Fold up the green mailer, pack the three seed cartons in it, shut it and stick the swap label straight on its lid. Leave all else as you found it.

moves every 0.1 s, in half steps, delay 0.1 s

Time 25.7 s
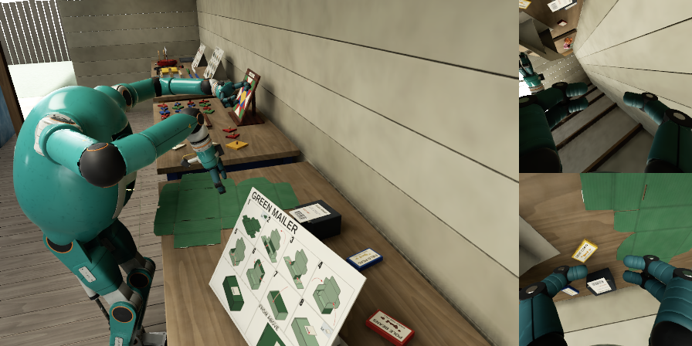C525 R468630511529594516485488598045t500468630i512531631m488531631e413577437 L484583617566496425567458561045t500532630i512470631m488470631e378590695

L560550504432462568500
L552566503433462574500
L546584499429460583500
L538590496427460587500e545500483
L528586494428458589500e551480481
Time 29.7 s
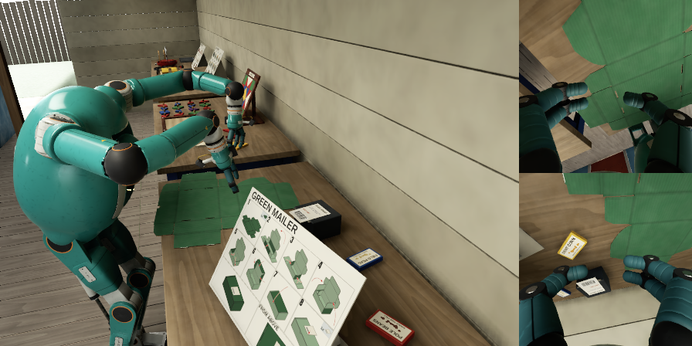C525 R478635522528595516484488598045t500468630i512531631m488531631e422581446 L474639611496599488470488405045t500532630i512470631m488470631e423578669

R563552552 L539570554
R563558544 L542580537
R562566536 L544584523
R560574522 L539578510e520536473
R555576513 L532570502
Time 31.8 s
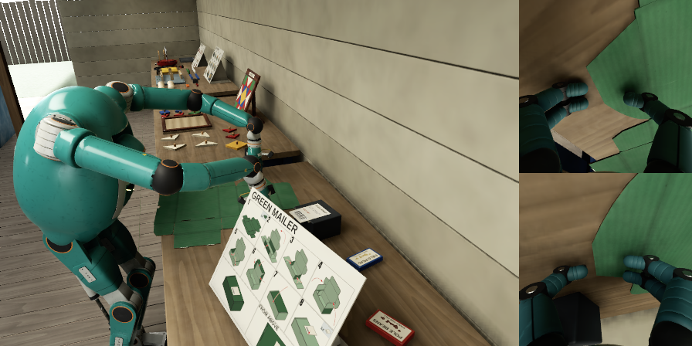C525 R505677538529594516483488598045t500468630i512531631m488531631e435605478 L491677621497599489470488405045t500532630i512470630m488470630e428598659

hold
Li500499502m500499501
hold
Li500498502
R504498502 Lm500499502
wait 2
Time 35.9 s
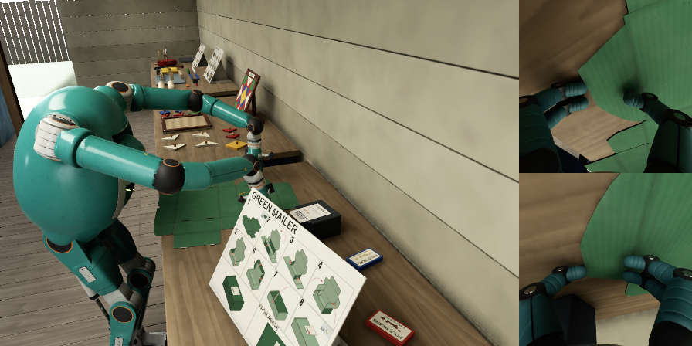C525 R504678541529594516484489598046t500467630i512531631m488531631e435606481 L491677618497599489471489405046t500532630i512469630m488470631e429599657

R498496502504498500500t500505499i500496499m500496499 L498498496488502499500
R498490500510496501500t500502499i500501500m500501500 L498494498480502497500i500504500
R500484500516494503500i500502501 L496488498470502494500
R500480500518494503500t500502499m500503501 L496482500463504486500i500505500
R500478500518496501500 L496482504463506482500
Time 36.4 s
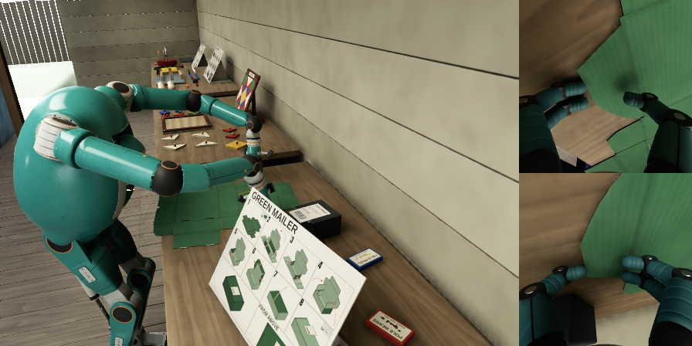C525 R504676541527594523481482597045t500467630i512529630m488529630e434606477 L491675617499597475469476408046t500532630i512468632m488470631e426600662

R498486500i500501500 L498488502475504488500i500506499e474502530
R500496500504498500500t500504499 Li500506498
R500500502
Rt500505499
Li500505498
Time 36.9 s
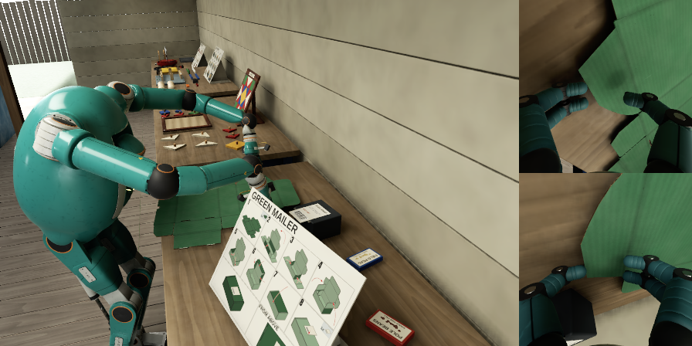C525 R504673540526591531479474594047t500466630i512530631m488530631e433606474 L491672618507591459464464414045t500532630i512469631m488470631e420600669

hold
R496500504t500505498 L496502496
R494500504 L494502496
R494500502t500506498 L494500496
R494500504 L496500494
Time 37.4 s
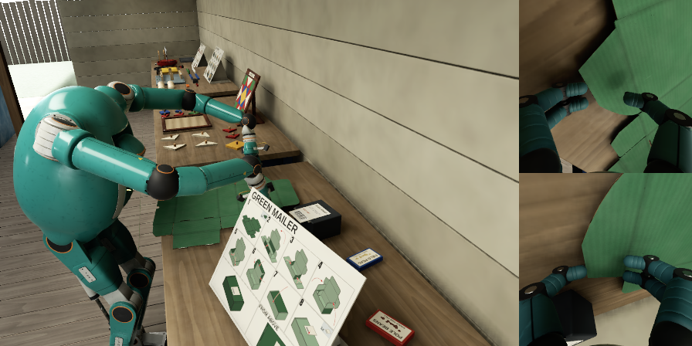C525 R503673540526592531479474594046t500467629i512531631m488530631e433606473 L490672618507591459464464414045t500532630i512469631m488470631e419600670

R496500504
L498502496
hold
hold
R500488504504498502500 L496492498471506486500
R500476504508498501500 L494482500444510472500i500506498
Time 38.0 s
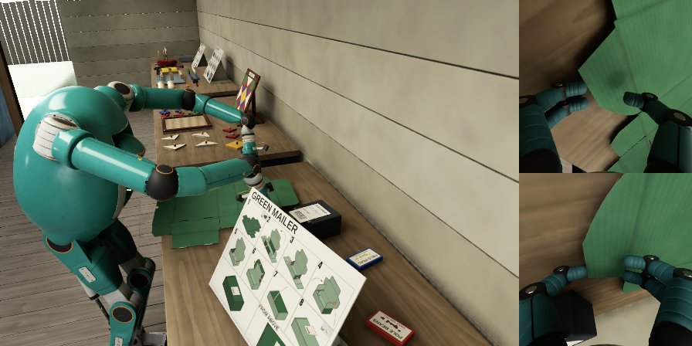C525 R503673540526592531479474594045t500468629i512531631m488530631e433606472 L490672618508590456463462415046t500532630i512468631m488470631e419600670

R498472504510498499500t500505499 L494478504440506468500
R498474504510496499500 L498480500448494467500
R498484504 L501488492464466474500i500505500
L503496486479440485500
R498496506 L503498486490450495500i500503501e457498525
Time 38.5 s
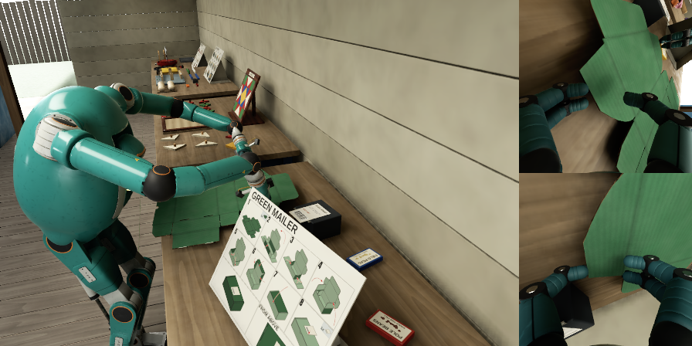C525 R503667540525589537477468592044t500469629i512531631m488531631e432605469 L490666619539558429460441430044t500532630i512471629m488470631e401611681

Rt500504499 L499498488494474498500e485498509
L501500490496486498500i500503501
L501504492498490500500i500503501
Rt500503499 L501502492500490500500i500503501
L501500492500490500500i500503501
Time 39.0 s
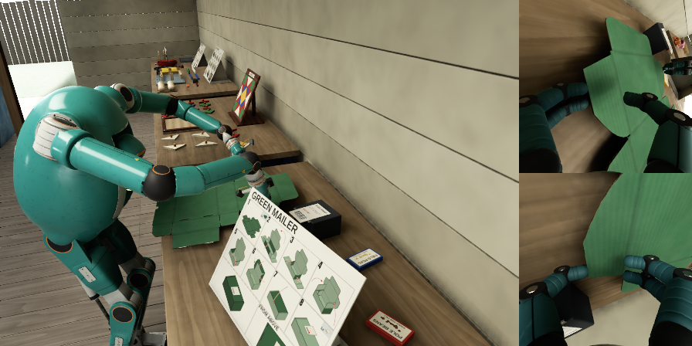C525 R503667540525589537477468592044t500469629i512531631m488531631e432605469 L491666618556554437475439425045t500532630i512470630m488470631e395609685

Rt500503500 L501502492500490500500
L502502494498490498500i500503500
L499500482496492498500e526462498
Re504494502 L498500476496494500500e546436491
R500498506 L501498490500490500500
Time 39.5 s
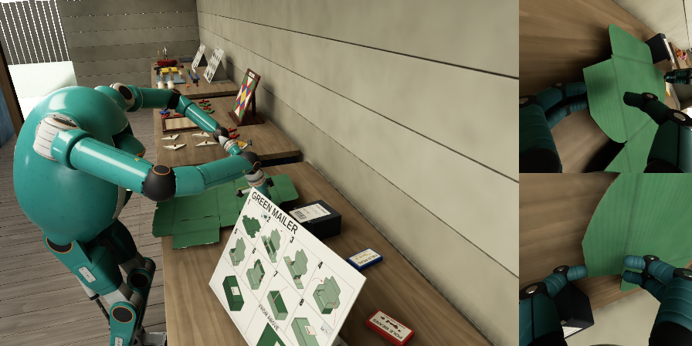C525 R503667540525590537477468592046t500468630i512531631m488531631e432605469 L491666616562553442481438424046t500532630i512468631m488470631e398602686

R501494508502500500500 L504498504502486500500i500506499
L502502502500488500500i500507499
Rt500505499 L502502500500490500500
L500500498500494500500
hold
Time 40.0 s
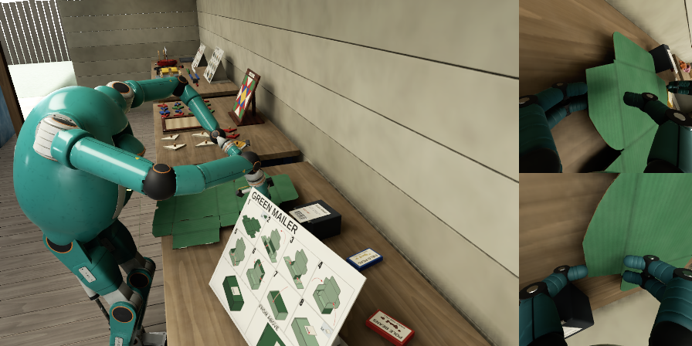C525 R503667540525589537478468592045t500469630i512531631m488531631e432604469 L492666616569552449489438422045t500532630i512470631m488470631e408587682

hold
L503498492494504504500
Rt500503499 L505496490491506511500
R500498506 L505498486491508513500
L505496488491508513500i500504499
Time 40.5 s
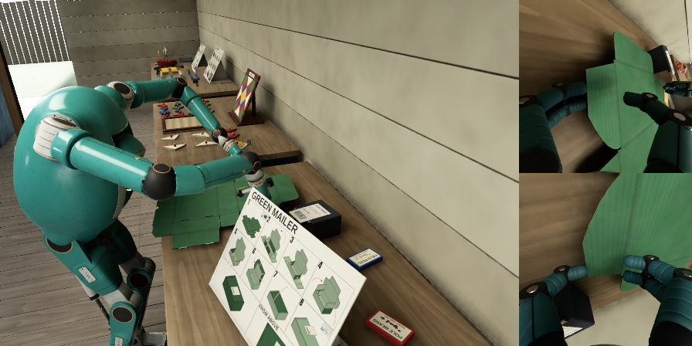C525 R503667540525590537478468592045t500468630i512531631m488531631e432604469 L493665616565553446491434425045t500532630i512469631m488470631e406589683

L504496494491508513500e470564508
L506494496491508513500
R499498508t500506499 L505496492491508513500
R499496508 L505494490489508513500i500505500
L503496488487510515500t500498500i500502500
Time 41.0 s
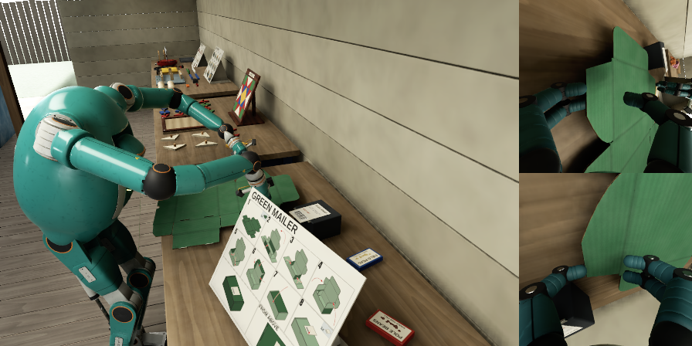C525 R503667540525590537478468592046t500467631i512531631m488531631e432604469 L494664616556555438494428431045t500532630i512469630m488470631e401602685

L503496488481516521500t500495499i500503500m500503499
R499496510t500507498 L503496486476522528500t500495499
Rt500499500 L504496494476522528500t500496499i500503500m500503500
Rt500496500 L504496494477520523500t500496499m500503499
L502498494479520519500i500503499m500503499
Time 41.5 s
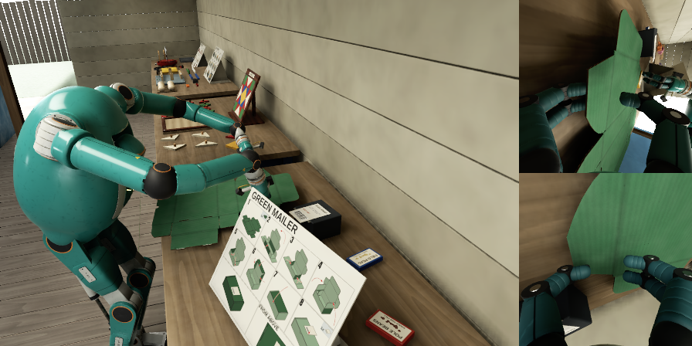C525 R503666541525589537477468592042t500472630i512531631m488531631e433604470 L494663614533551420501416446037t500527629i512472630m488473630e405611679

L501500492479518517500t500496499i500503499m500504499
R500500500 L501500492481516515500t500497499i500503499m500504499
L500500494485512511500t500496499i500504499m500504499
L498502498488508505500t500496499i500504499m500504499
L496504502t500496499i500504499m500504499
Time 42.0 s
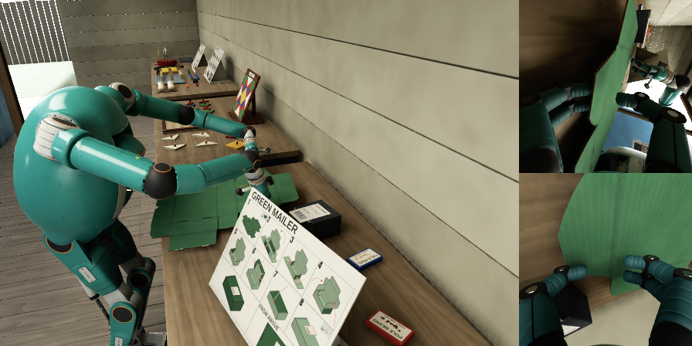C525 R503666541525589537477468592045t500469630i512531631m488531631e433604470 L494663612514539409506408462028t500521627i512476629m488477629e414617668

L496504502496502500500t500496499i500504499m500505499
L498502502496502500500t500496499i500504499m500505499e501514490
L500504502496502500500t500496499i500504500m500505499e503516486
L500504502498502498500t500496499i500505500m500505499e505510488
L502502504498502498500t500495499i500505500m500506499e505504490
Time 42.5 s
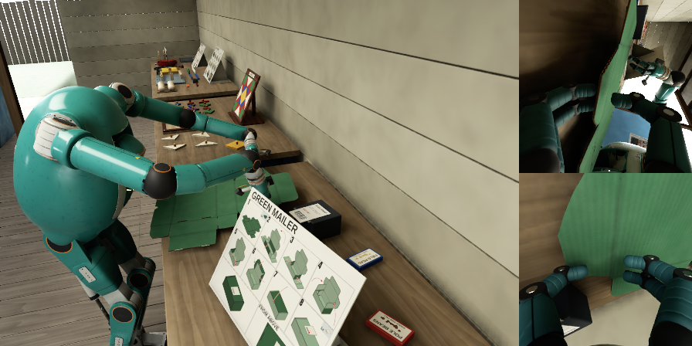C525 R503666541525589537477468592045t500469630i512531631m488531631e433604470 L493664612512535407505406465016t500515626i512482628m488482628e415620665

L502502502t500495499i500505499m500506499
Lt500495499i500505499m500506499
Lt500495499i500505499m500506499
Lt500494499i500505499m500506499
Lt500494498i500505499m500507498
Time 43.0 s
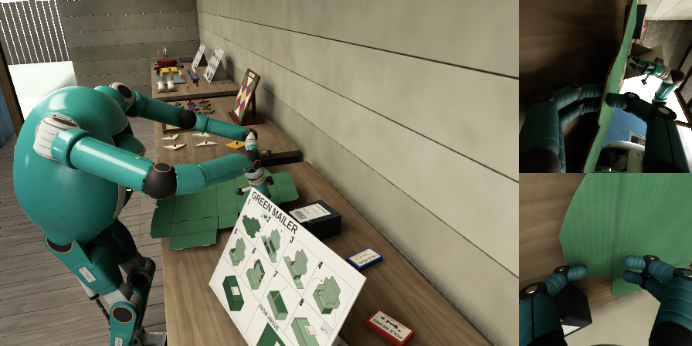C525 R503666541525589537477468592045t500469630i512531631m488531631e433604470 L493664612512534407504406466003t500509625i512490627m488489628e416621663

R500498500 Lt500493497i500506499m500508497
R501488490 L498500502495502490500t500492496i500507498m500508497
R503476478500502502500t500498500i500501500m500501500 L494498504490504477500t500491495i500507497m500509497
R497474480506524508500 L492496505488504471500t500490494i500508496
R490480495513554515500i500502500m500502500 L492494503488504469500t500489493i500509496m500510496e482528497
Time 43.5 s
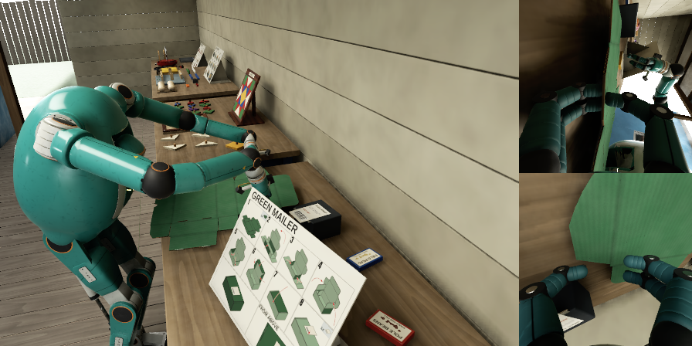C525 R503663538525589537481467592046t500468630i512531631m488531631e432603468 L493664613514529405493405470000t500507627i512491628m488491629e415622663

R484488503515570521500t500499502i500502502m500502502 L492496503488504469500i500510496m500510495e484530493
R482488507517572523500t500499502i500503503m500503503 L492496503488504469500t500488492i500511495m500511495e487522491
R482488507519572523500t500498502 L492494505486504467500t500487491i500512494m500511494
R480488507520572525500t500498502i500502503m500502503 L492494505488504469500t500486490m500512493
R476492508520572525500t500497504i500502503m500502503 L494498502493502478500
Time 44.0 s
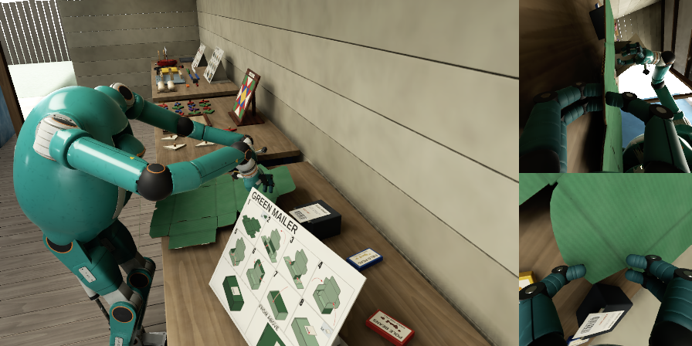C525 R499659539530589533546456577052t500465632i512535634m488534634e431602464 L490662614517513402464408482000t500507628i512491629m488493630e411628661

R476490508522572525500t500499501 L498498500t500485489i500513492
R472492508524572525500t500497503i500502503m500502503
R466492508524570525500t500499502i500501502m500501502
R461492511524570525500t500497505i500503505m500503505e491512489
R455494511528570524500t500499502i500501502m500501502e487514485
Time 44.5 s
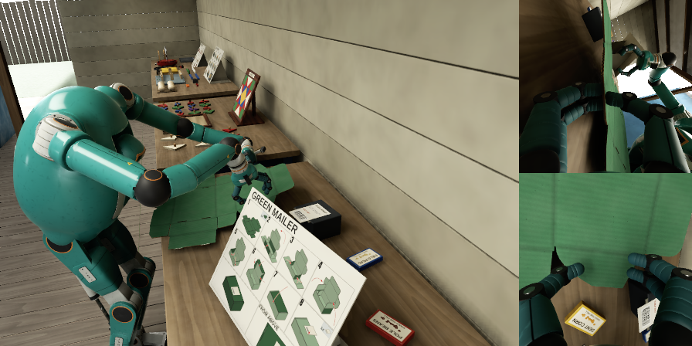C525 R491656541532590531590461521058t500462637i512538638m488538638e429605462 L490662614517510402459410484000t500507628i512490630m488493630e411630660

R441494514532568524500t500496506i500504506m500505506e479526479
R425496515534566524500t500498503i500501502m500501502
R411500518535558520500t500493506i500506506m500506506 L500500500500500498500
R403500520539546514500t500498501i500501501m500500501 L500500500
R395506521542532503500t500493503i500506503m500506503
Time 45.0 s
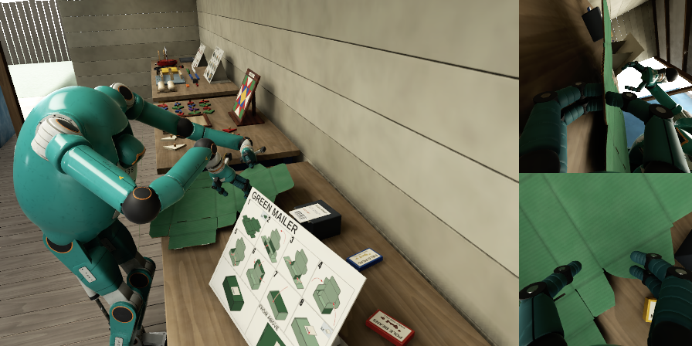C525 R472655546535585539589484457071t500455644i512544645m488544645e422613456 L490661614517509402459410484000t500507628i512490630m488493630e411630660

R395512523542518491500t500495501i500505501m500505501
R395518523543508479500t500494501i500506501m500506501
R395524525544504471500t500499500i500502500m500502500
R399530526544502465500t500496500i500504500m500504500e336594480
R403536526542500461500t500499500i500501500m500501500
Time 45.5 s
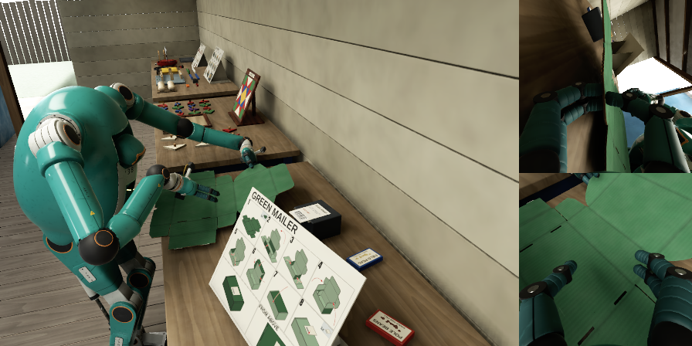C525 R444658552552557563580493441083t500449645i512550646m488549646e395635445 L490662614517509402459410484000t500507628i512490630m488493630e411630660

R425546521532500468500t500496500i500504500m500504500
R451558513521500479500
R474558506511498489500
R490550501
R500538500500500500500
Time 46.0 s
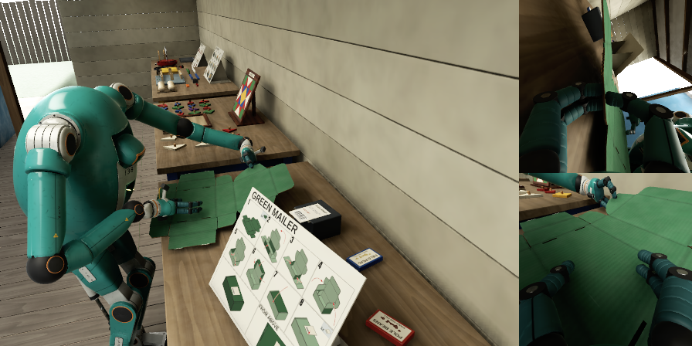C525 R429670556561531573579489439091t500445645i512553646m488553646e358650448 L490662614517509402458410484000t500507628i512490630m488493630e411630660

R502530500 L500500500
R500522498
hold
hold
Rt500498500
L502496500500500498500
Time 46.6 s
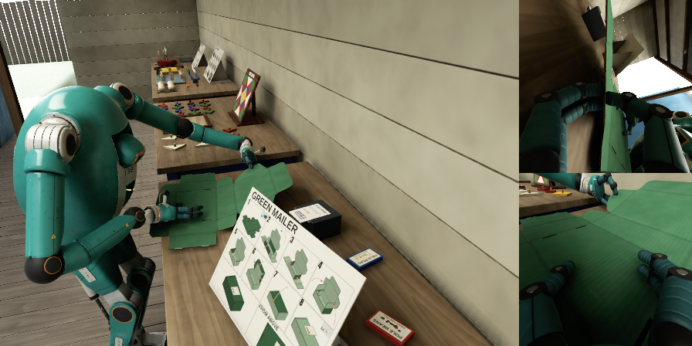C525 R429674557561529574579490439091t500446645i512554646m488555646e355651449 L490662614517510402458411484000t500507628i512491630m488492630e411630660

Rt500497500m500498501 L496484500499502490500
R502514498 L486470499499504480500
L478460499496506474500t500485488m500512494
L472460498496506472500
Rt500497500 L468460496496506468500
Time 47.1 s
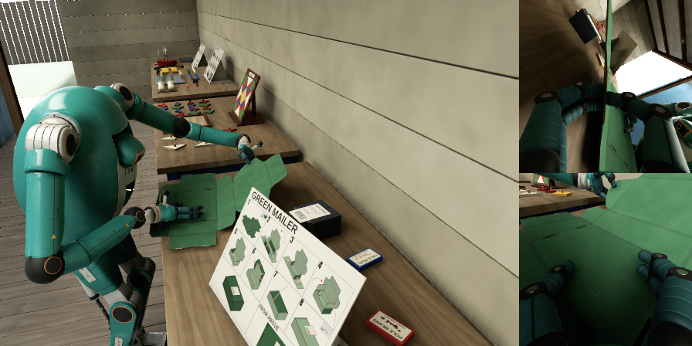C525 R429674556561529574579490439091t500446645i512554646m488555647e355651449 L486655614515506401445418486000t500507628i512492629m488492630e407630664

Rm500498500 L464460494498508464500
L458460495500506462500
L453462493499506460500
L451466493499506458500
L449470491499504456500
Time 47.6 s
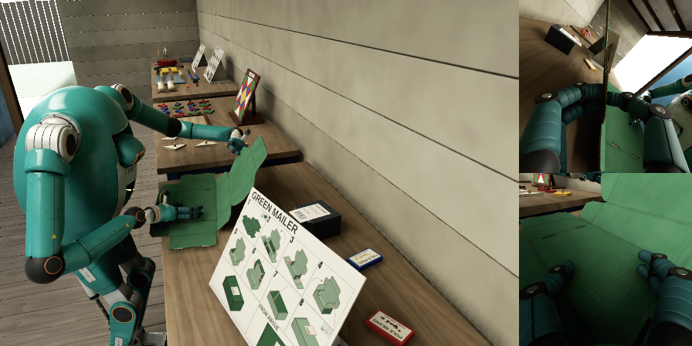C525 R429674556560530574579490439091t500445645i512554646m488554647e356651449 L476644613512502401419443489000t500507628i512492629m488491630e396632671

Rt500497500 L445474491501504456500
L441480492501504458500
L439484490501504458500
L437488490503504456500i500512494m500512493
L437492490503504458500
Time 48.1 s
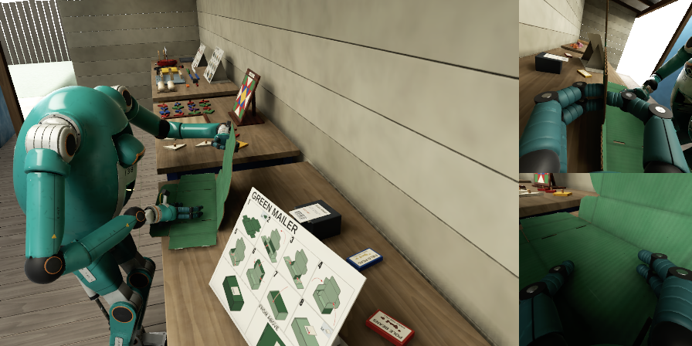C525 R429674556560530574579490439091t500445646i512554646m488554647e356651449 L461636612511500401402481489000t500507628i512491629m488492630e382635676

L439496490503504460500
L441500490502504462500
L445504491502504466500
L449508491502502470500e456510501
L451510491502502470500
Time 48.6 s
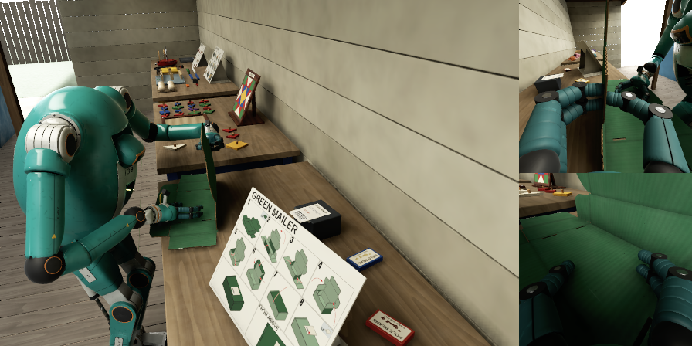C525 R429674556560530574579490439091t500445646i512554646m488554647e356651449 L447635610509501400401514491000t500507628i512492629m488492630e368639677

L451512491504504470500
L451512491504504468500
L449516491504504464500
L445520489503504460500
L443526490503504458500
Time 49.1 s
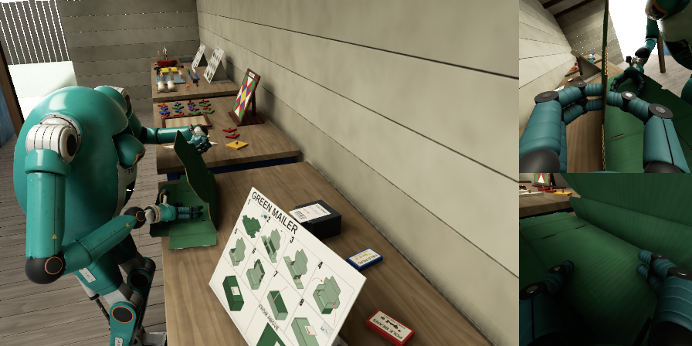C525 R429674556560530574579490440092t500445646i512554646m488554647e356651449 L434638609508502400410544494000t500507628i512492629m488492630e355642675

L443530490505504454500
L459524491504502466500
hold
R502514498t500499500 L498502494500502496500
hold
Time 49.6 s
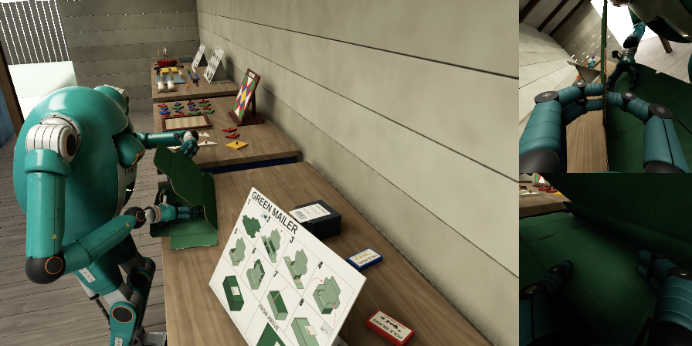C525 R429674557560530574579490440093t500443645i512554646m488553647e356651449 L423644608508504400428569497000t500507628i512491630m488492630e344645670

hold
Rt500501500m500501500 L486514493501502488500
R502516498 L473526492504502476500
L473526490504502476500
L481520491503502482500t500485487
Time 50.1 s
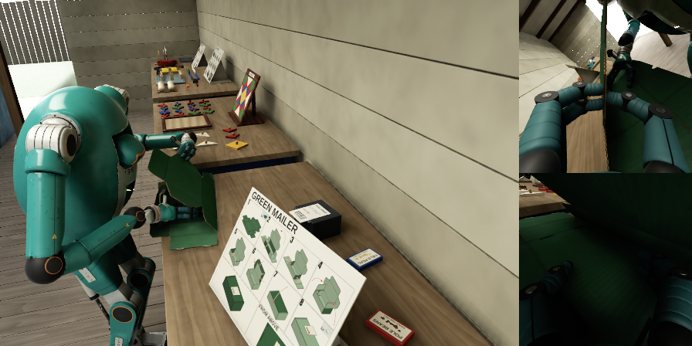C525 R429674557560530574579490440092t500444645i512554646m488553647e356651449 L419647607507505400436577499000t500506628i512491630m488492630e341646669

L490510493501502490500
hold
Rm500501500 L500502494
Rt500501501
hold
hold
Rt500501500
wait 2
Rt500502500
hold
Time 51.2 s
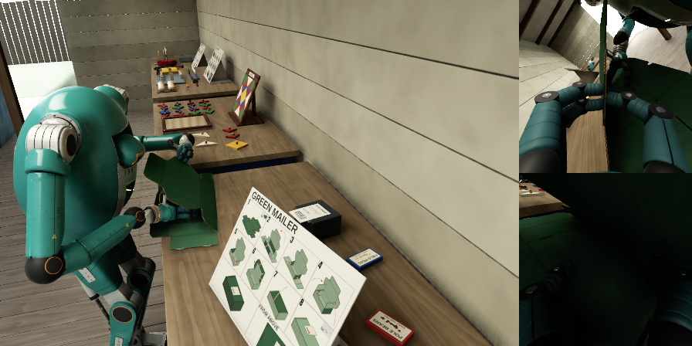C525 R429674557560530574579490440092t500444645i512554646m488554647e356651449 L417649607507506400441581501000t500506628i512491630m488492630e339647667

Rt500502501 L502500496500500502500
L510492497499500510500
L522480499497500520500
L538468500494500532500
L550460501493498543500
L556460500493498549500
